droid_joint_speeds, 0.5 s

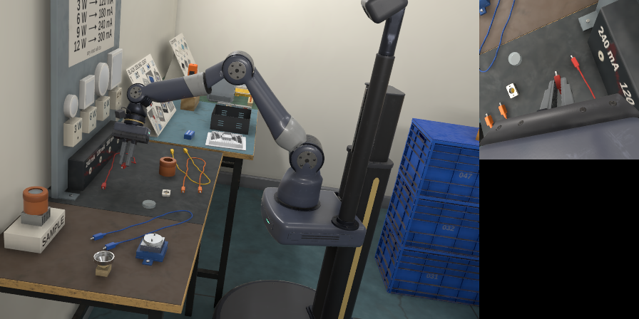R joints 13 51 58 32 72 -97, 648 -25 78, 14 48 -87, 96 -28 0, 11. Torso joints 403. Base. Camera 595 1465 704, -19 -91 -36, -98 16 13

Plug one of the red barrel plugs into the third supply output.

[0.11, -0.19, 0.28, 0.02, -0.37, 0.47, 1.00, 0.000, 0.000, 0.000, 0.000]
